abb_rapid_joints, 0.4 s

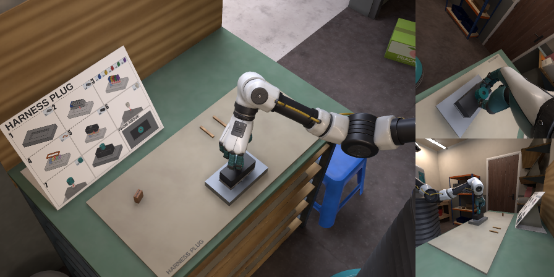R joints 46 14 69 48 -103 -65, 580 -242 107, 0 0 -100, 30 95 0, 23, tips 14 28 124, 24 66 125, 6 66 125, -10 40 63, -21 39 57. Torso joints 398. Base. Camera 607 535 1247, 5 -59 -80, -100 -9 1
MoveAbsJ [46.1,13.8,69.1,47.9,-102.7,-65.5], vmax, fine, tool0;
g_MoveTo 22.7;
Set_thumb [13.5,28.3,123.9];
Set_index [23.9,65.9,125.2];
Set_middle [6.4,66.2,125.2];
Set_ring [-10.0,40.1,63.1];
Set_little [-21.0,39.4,56.7];
Set_torso [398.1];
Set_base [0.0,0.0,0.0];

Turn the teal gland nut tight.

MoveAbsJ [31.8,8.9,91.8,22.6,-88.1,-19.5], vmax, fine, tool0;
g_MoveTo 8.1;
Set_thumb [17.5,41.3,120.9];
Set_index [22.9,59.7,123.6];
Set_middle [6.3,59.0,122.4];
Set_ring [-10.0,40.1,59.3];
Set_little [-20.9,39.6,54.2];
Set_base [-0.1,0.0,0.0];
